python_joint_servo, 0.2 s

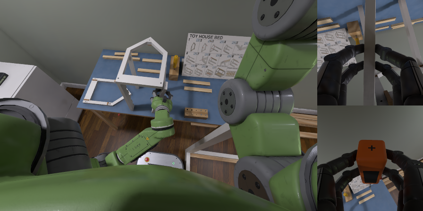R joints -8 88 56 23 20 -136 147, 621 -245 901, 80 -38 -46, -41 -91 2, 34, tips 19 -22 144, 18 28 147, -18 26 146, -18 -24 144. L joints -53 -26 23 123 -18 -100 -25, 439 37 246, 85 11 -52, 2 97 23, 10, tips 19 12 145, 18 -14 146, -18 -13 146, -18 13 145. Torso joints 751. Base. Camera 96 7 817, 43 6 -90, 13 -99 0
right.servo_j([-0.142, 1.537, 0.977, 0.408, 0.357, -2.371, 2.558])
right.gripper.move(0.034)
right.move_thumb(0.019, -0.022, 0.144)
right.move_index(0.018, 0.028, 0.147)
right.move_middle(-0.018, 0.026, 0.146)
right.move_ring(-0.018, -0.024, 0.144)
left.servo_j([-0.920, -0.462, 0.409, 2.140, -0.307, -1.746, -0.444])
left.gripper.move(0.010)
left.move_thumb(0.019, 0.012, 0.145)
left.move_index(0.018, -0.014, 0.146)
left.move_middle(-0.018, -0.013, 0.146)
left.move_ring(-0.018, 0.013, 0.145)
torso.move(0.751)
base.move(0.000, 0.000, 0.000)

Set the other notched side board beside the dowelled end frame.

right.servo_j([-0.142, 1.538, 0.978, 0.408, 0.357, -2.373, 2.558])
right.gripper.move(0.019)
right.move_thumb(0.019, 0.013, 0.124)
right.move_index(0.015, -0.028, 0.110)
right.move_middle(-0.021, -0.028, 0.111)
right.move_ring(-0.020, 0.027, 0.106)
left.servo_j([-0.875, -0.513, 0.399, 2.186, -0.310, -1.672, -0.483])
left.gripper.move(0.000)
left.move_thumb(0.018, -0.024, 0.120)
left.move_index(0.017, 0.038, 0.101)
left.move_middle(-0.019, 0.038, 0.100)
left.move_ring(-0.019, -0.036, 0.104)
